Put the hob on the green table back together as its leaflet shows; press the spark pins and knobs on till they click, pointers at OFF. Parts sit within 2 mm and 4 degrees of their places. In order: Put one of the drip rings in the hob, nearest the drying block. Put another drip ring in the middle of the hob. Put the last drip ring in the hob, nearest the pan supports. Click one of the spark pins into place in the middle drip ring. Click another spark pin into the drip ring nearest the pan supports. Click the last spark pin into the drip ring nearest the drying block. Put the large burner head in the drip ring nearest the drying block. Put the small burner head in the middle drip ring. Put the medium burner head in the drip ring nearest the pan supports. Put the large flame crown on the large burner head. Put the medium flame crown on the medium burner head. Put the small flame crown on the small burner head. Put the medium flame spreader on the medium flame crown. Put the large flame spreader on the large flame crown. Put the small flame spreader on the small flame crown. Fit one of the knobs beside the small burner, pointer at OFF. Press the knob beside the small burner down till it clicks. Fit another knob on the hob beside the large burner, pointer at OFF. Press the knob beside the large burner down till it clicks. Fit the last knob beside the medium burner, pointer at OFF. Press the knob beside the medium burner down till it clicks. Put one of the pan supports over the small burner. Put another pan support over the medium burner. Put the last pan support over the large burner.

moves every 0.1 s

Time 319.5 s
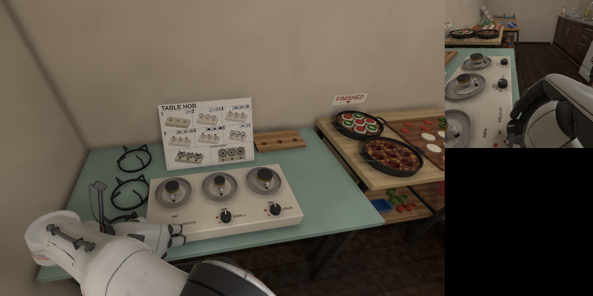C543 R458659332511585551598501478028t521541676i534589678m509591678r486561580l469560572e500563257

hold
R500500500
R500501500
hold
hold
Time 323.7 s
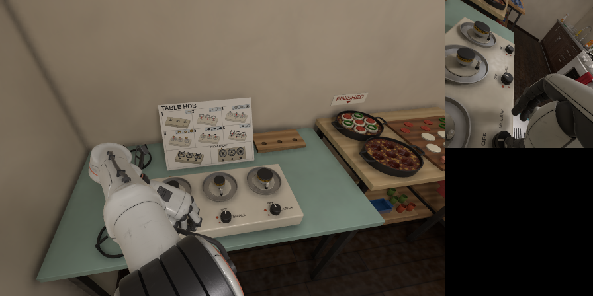C543 R467661340499600500598501478043t521534676i534599677m509599678r486557593l470556584e491562263

R507509499500500499500
R501509500
R501512500
R501515499t501498501
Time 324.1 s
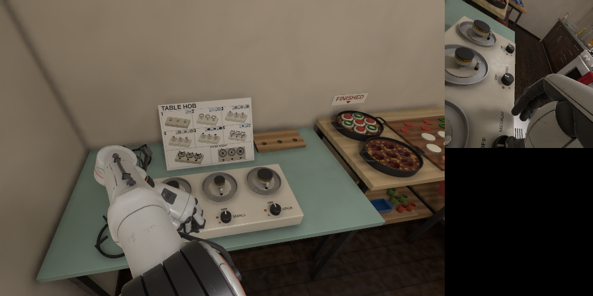C543 R468662340498600501598502479042t520536676i534599677m509599678r486557593l470556584e492562262

R501515498
R501515499t502497502
hold
R501512499t503496502
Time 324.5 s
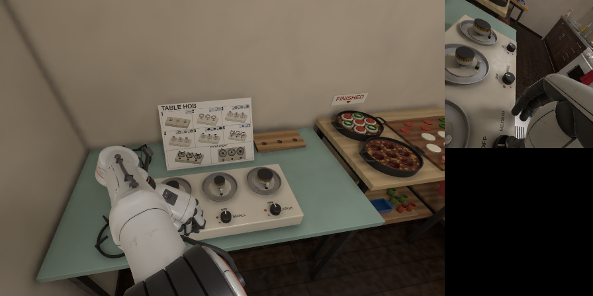C543 R468663340496600502598505479041t520536676i534599677m509599678r486557593l470556584e493562261

R501506498t503495502
R501500499t503495502
R501494500
R500491501
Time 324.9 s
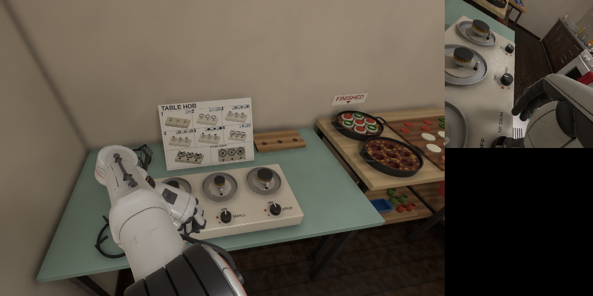C543 R468661339498600501598502478046t523532678i534599677m509599678r486557593l470556584e492563261

R500494500t499501500
Rt499502499
Rt499502499
hold
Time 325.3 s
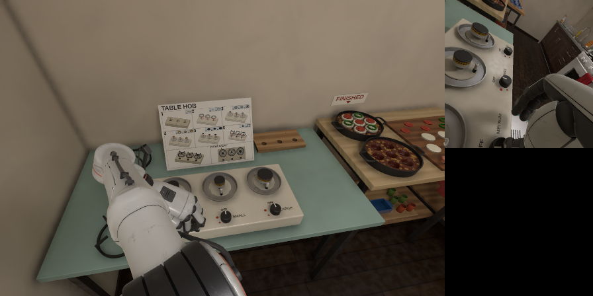C543 R468660339500600500598500478044t522533677i534599677m509599678r486557593l470556584e492563262

R500496500t499506500i500496501m500495500
R500488500i500491501
R499481502500499500500t500505500i500496500m500495500
R496477507500498500500t500505500i500496500m500495500
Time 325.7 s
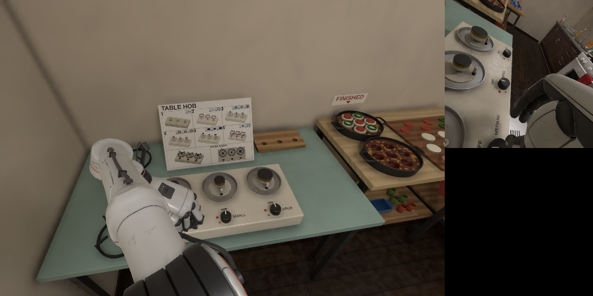C543 R468655340500600500598500479033t521539677i534592678m509594678r486557593l470556584e493562261

R488479517500495500500t500505499i500497499m500497499
R479487530500492500500t500502500i500498500m500498500
R472494539500489500500t500504499i500498499m500498499
R470498543500487500500t501509498i499495499m500495499r500501497l500500497
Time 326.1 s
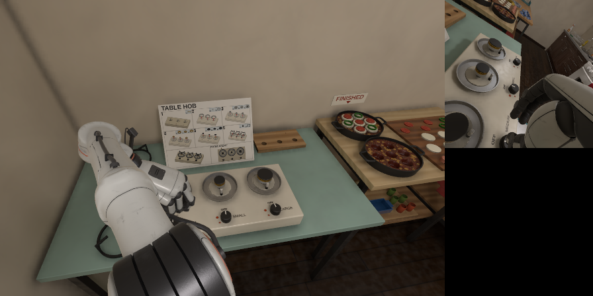C543 R460649351500600500599500490025t522543676i534590678m509590678r486557593l470556584e487563269

R469500544501486500500t500499500i500501500m500500501r500500501l500499500
R469501544501485500500i500502501m500501501l500500501
R469502544501484501500
R469502544502484501500m500501500
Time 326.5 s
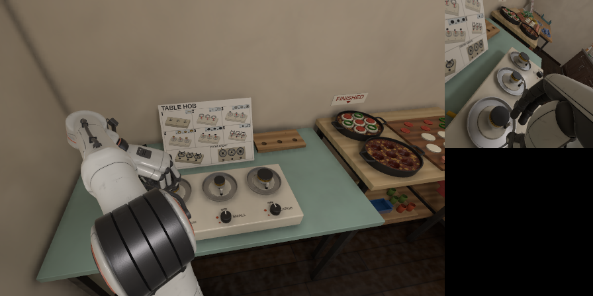C543 R446649370501600499599499512025t521543676i534590678m509590678r486557594l470556584e476566282

R469503544502484501500
R469503543501483501500
R469504544501483502500
R468504544502483502500
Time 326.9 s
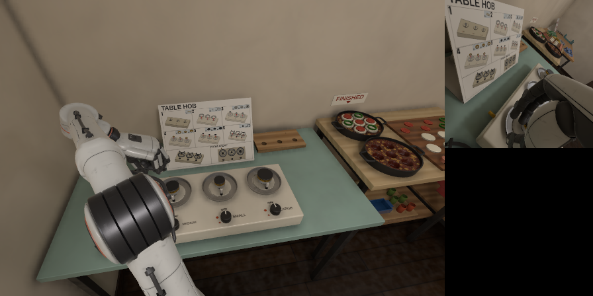C543 R432651389501600498594500535026t521543676i534590678m509590678r486557594l470556585e467573294

R469505544502484501500
R469505543502484501500
R469507543502484502500
R469508543502484502500
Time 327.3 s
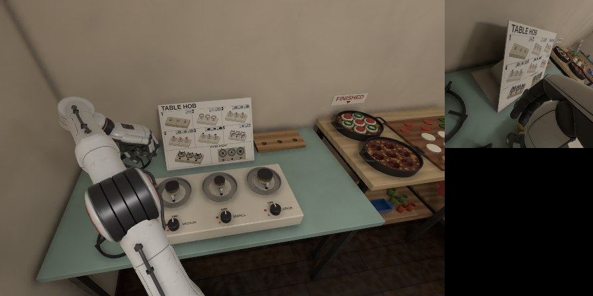C543 R418653408501600499583500556026t521543676i534590678m509590678r486557594l470556585e458582305

R471511542502486501500
R473514540502487501500
R476518534502488502500
R482521526502491502500
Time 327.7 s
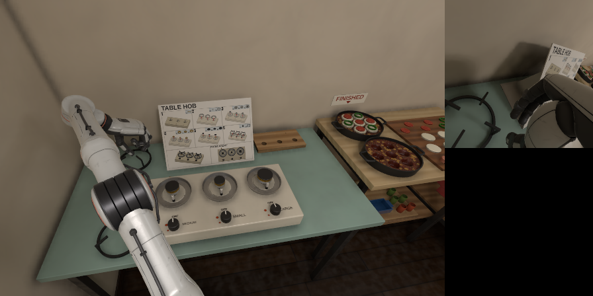C543 R406660425501600499570500571026t521543676i534590678m509590678r486557594l470556585e450596317

R489521517502493502500
R495518509502495501500
R499512503
R500505500501499501500
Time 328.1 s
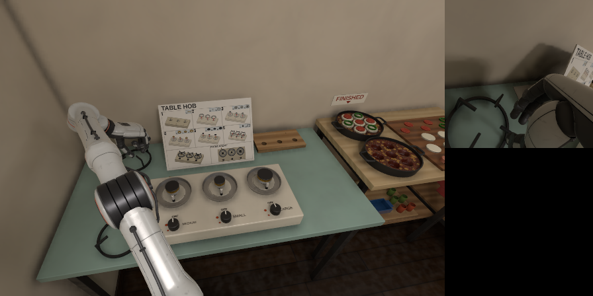C543 R403668430501600500565500576026t521543676i534590678m509590678r486557594l470556585e448600319

hold
hold
hold
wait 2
R501498499
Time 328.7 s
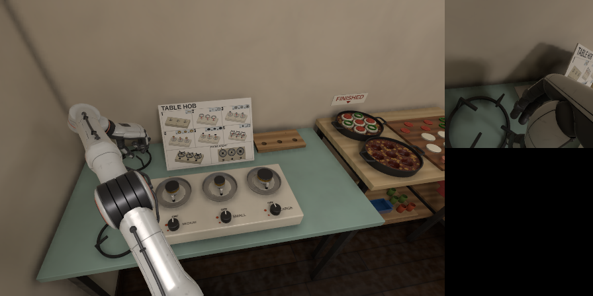C543 R403668430500600500565500576026t521543676i534590678m509590678r486557594l470556585e449599319

hold
hold
hold
R500504499
R500509500
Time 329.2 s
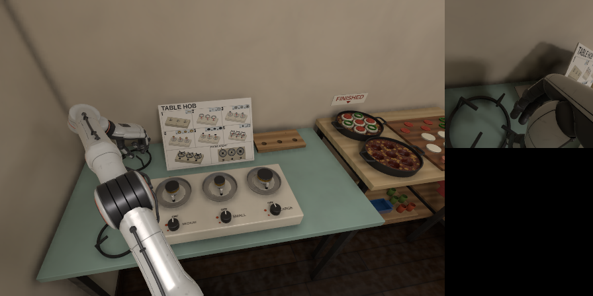C543 R402669430500600500565500576026t521543676i534590678m509590678r486557594l470556585e449599319

R500514500500501500500
R501514500
R501512499
R501509499
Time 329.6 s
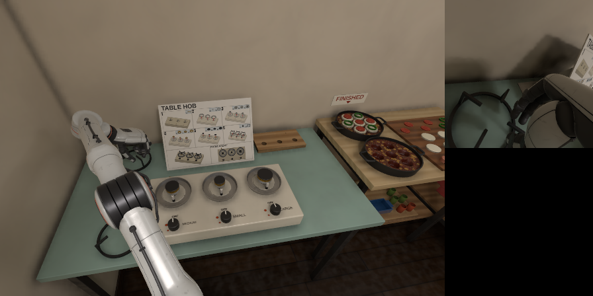C543 R402675430500600500565500576026t521543676i534590678m509590678r486557594l470556585e448601320

hold
hold
hold
R501499499
Rt500502500i500497500m500497500
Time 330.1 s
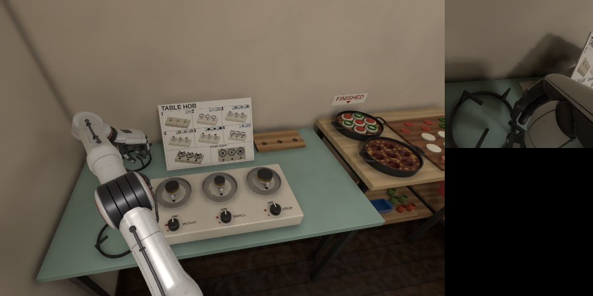C543 R402676430500600500565500576026t521543676i534590678m509590678r486557594l470556585e448601320

Rt500505500i500494500m500495500
R501500499i500494500m500495500
Rt500504500i500494500m500494500
Rt500504500i500494500m500495500
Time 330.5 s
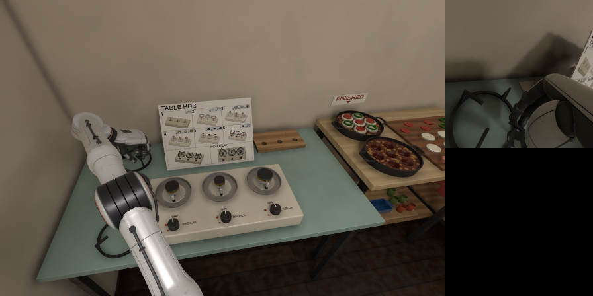C543 R402677430500600500565500576013t522548676i534582678m509583678r486557594l470556585e448601320

Rt500504500i500494500m500494500
Rt500504500i500493499m500494499
Rt500504500i500499499m500494499
Rt500504500m500495500
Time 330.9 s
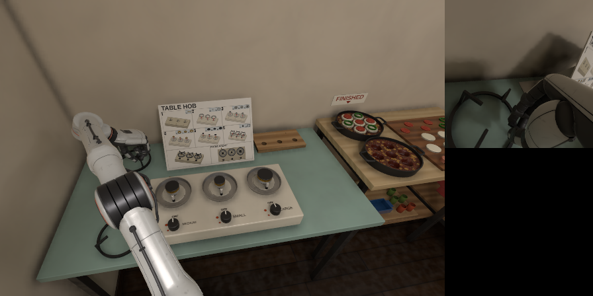C543 R402677430500600500565500576004t522552677i534578678m509577678r486557594l470556585e448601320

Rt500506498i499496499m500498499r500500499
Rt502520493i497488497m499492495r500500496l501500497
Rt503532486i496482493m498485491l501501496
Rt504535484i496482492m498484491r500500496
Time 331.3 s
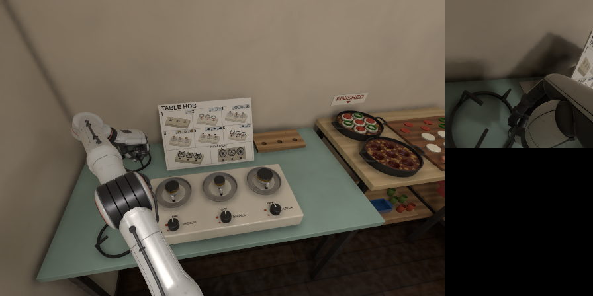C543 R402677430500600500565500576000t522555676i533576678m508576677r486557591l470556581e448601320

Rt504536484i496481492m499483491r500500496l501501496
Rr500500496
R502497500r500500496l500501497
R501492500r499501496l500501497
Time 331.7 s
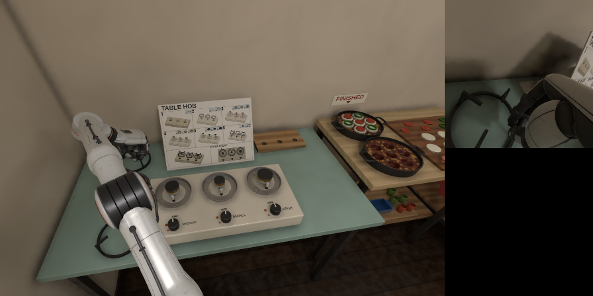C543 R402676430500600500565500576000t522555676i534575678m511575677r486557585l470558577e448601320

R501484499
R502474498500497501500r500501496l500501497
R504466497500494501500
R509457493501490501500r500501497l500501497
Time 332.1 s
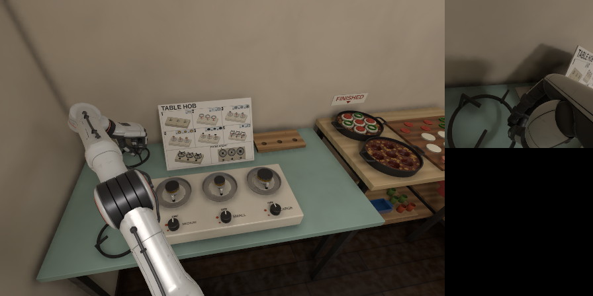C543 R403665429500600500560500580000t522555676i534575678m511575677r486558581l469559574e450597318

R514454488501487501500
R523457481501485501500r499502499
R529464477501484502500
R534470475501484502500
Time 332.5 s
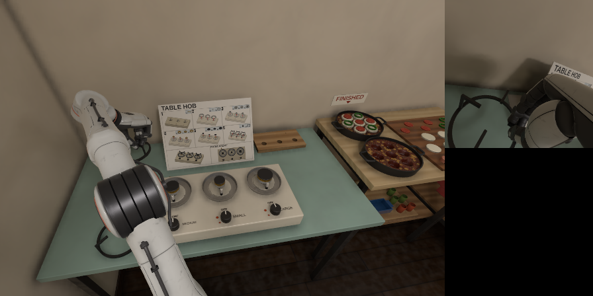C543 R413649421498600501540499592000t522555676i534575678m511575677r486560580l469559572e462580305

R538474474501483502500r500502499
R541480474501482501500
R542484474501482502500
R543487475500482502500
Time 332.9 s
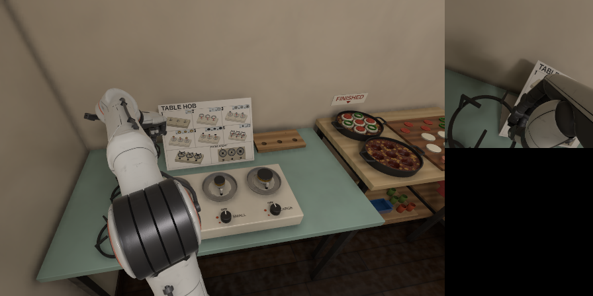C543 R430641410496600502514498599000t522555676i534575678m511575677r486561579l469559572e479567286

R545488476500481502500
R543490478500482502500
R542492480500483502500
R541494482500483501500
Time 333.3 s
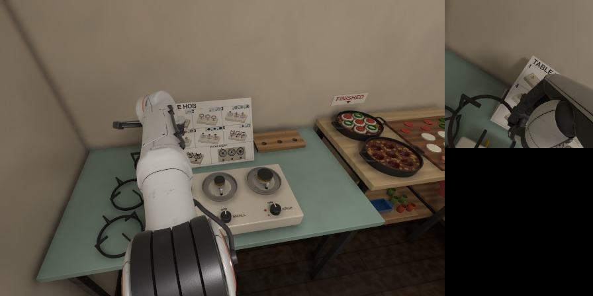C543 R448638401494600502486497599000t522555676i534575678m511575677r486561579l469559572e489563270

R541496483499484501500
R541496484499484502500
R541496486499484502500
R542497487499483502500
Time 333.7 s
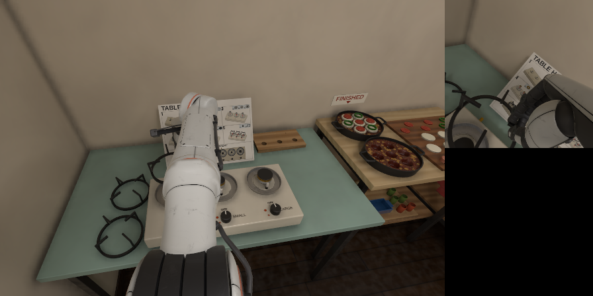C543 R466637395492600501463496593000t522555676i534575678m511575677r486561579l469559572e492562263

R545498488498482502500
R550499489498481502500
R553500491498482502500
R554502494498482501500
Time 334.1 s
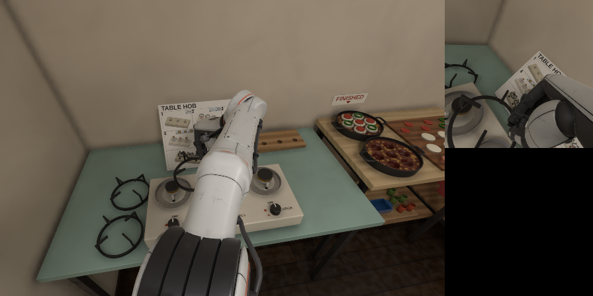C543 R488637390490599499439495579000t522555676i534575678m511575677r486561579l469559572e493563267

R552504498497483501500
R549507502497485501500t505536484m496484492
R538515505497488501500
R523521505497491501500
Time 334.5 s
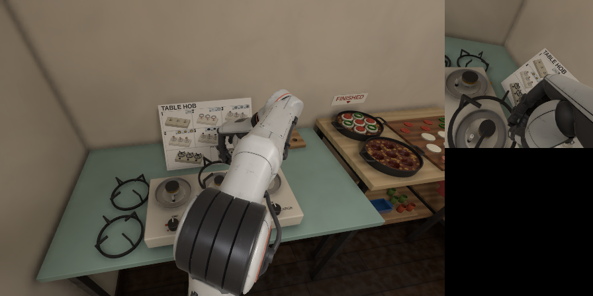C543 R506642391489599496424495565000t522555676i534575678m508575677r486561579l469559572e501565281

R509522503497494500500
R502517500m500485493
R499510498
hold
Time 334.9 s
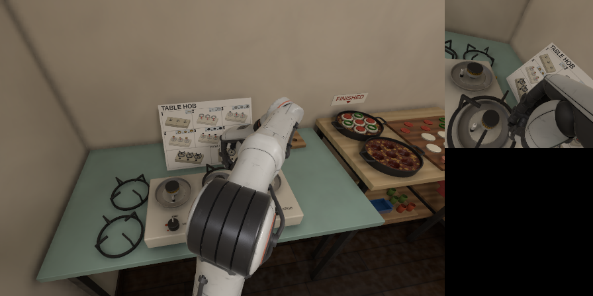C543 R508649392490599493422496562000t522555676i534575678m510575677r486561579l469559572e503567286

hold
hold
hold
hold
R499498499500500501500
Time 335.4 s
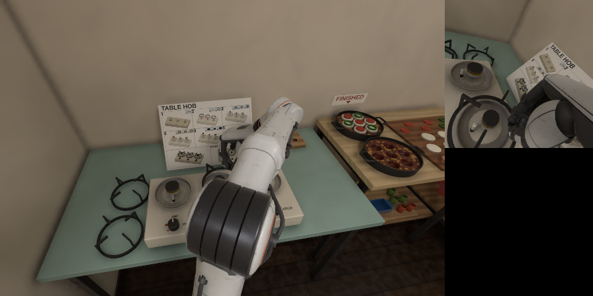C543 R508648392490599493422496562000t522555676i534575678m510575677r486561579l469559572e503567286

hold
hold
hold
R498501500500498500500
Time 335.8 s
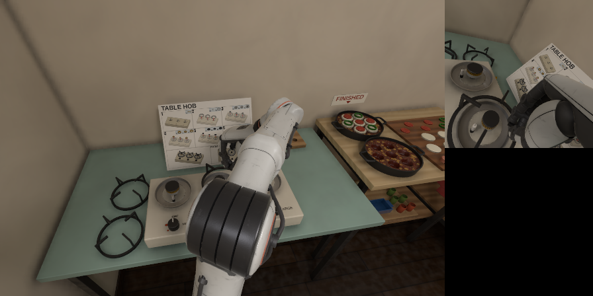C543 R508648392489599494422496562000t522555676i534575678m510575677r486561579l469559572e503567286

R496503502500496500500
R496504502500496501500
R497503502500497501500
R498501500500498501500
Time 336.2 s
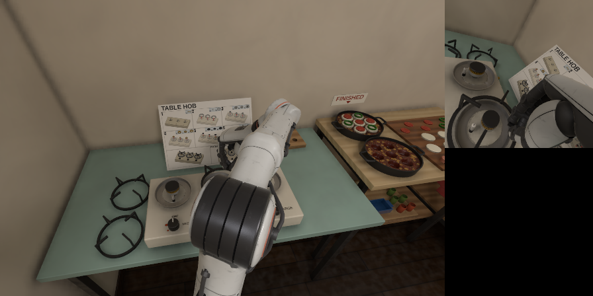C543 R506651393490599494418495558000t522555676i534575678m510575677r486561579l469559572e504568289

hold
hold
hold
R500499500
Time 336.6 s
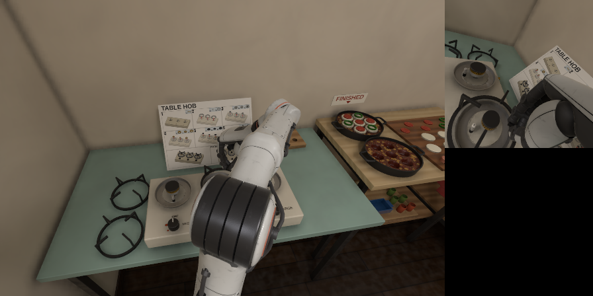C543 R506651393489599494418495557000t522555676i534575678m510575677r486561579l469559572e504568289

R498501501
R497503501
R497503501
R498503501
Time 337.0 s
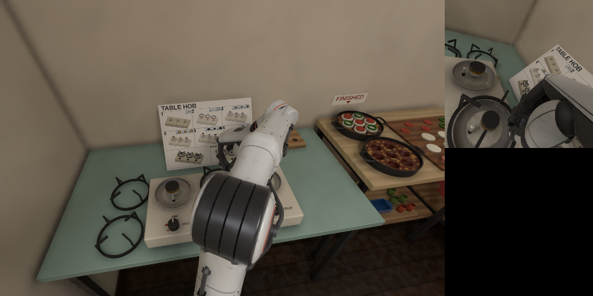C543 R505652394489599494418495557000t522555676i534575678m510575677r486561579l469559572e504568290

R499503501
R499504500
R499504499
R499504499
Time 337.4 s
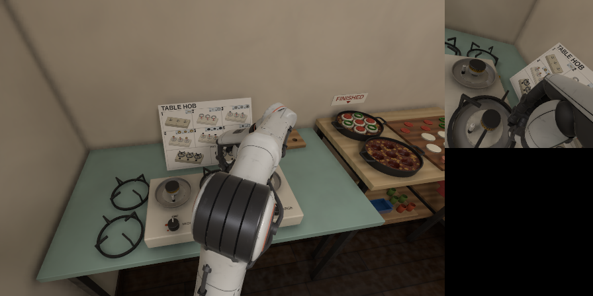C543 R505655394489599494418495557000t522555676i534575678m510575677r486561579l469559572e504568291

R500503499
R500503499
R500504499
R500503499
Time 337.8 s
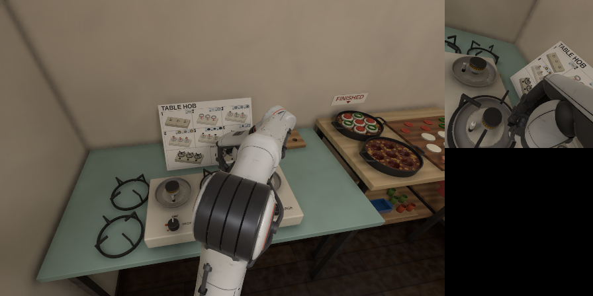C543 R505657394489599494418495557000t522555676i534575678m510575677r486561579l469559572e504568291

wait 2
R500500499500500500500t502518493i498490496m498492496
Rt500499500i500499500m500499500
Ri500501500m500501500
Rt500499500i499502500m501502500
Rt500499500i500502500m500502500
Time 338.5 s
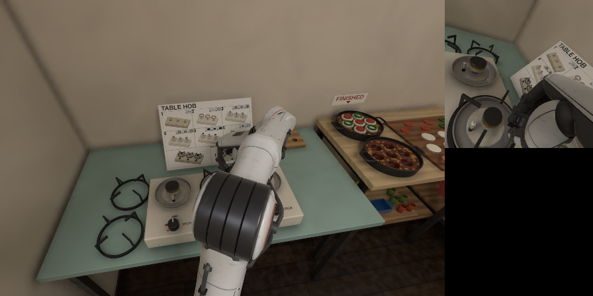C543 R505657394489599494418495557004t522552676i534578678m511577678r486561579l469559572e504568291

Rt500498500i500503500m500503500
Rt500492500i500509500m500510500r500498505l501498505
R500499499t499492500i500510500m499510500l500498505
Rt499496500r500497509l501497508
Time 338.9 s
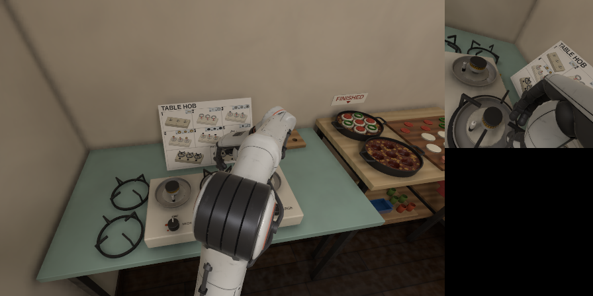C543 R505658394489599494418495557022t522544676i534587678m510587678r486559584l469557577e504568291

Rr500499506l500499505
Rr500500505l500500504
Rr500500503l501500502
Rr500500503l501500502
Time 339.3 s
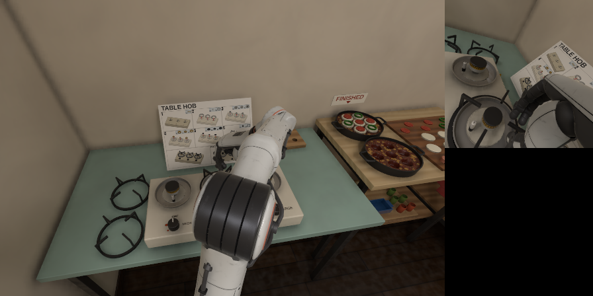C543 R505658394489599494418495557022t521545676i534589678m510588678r486558592l470556582e504568291

Rl501500502
Rr500499502l500500502
Rl500499502
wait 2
R500491499t500498500i499502499m499502500
R500482499
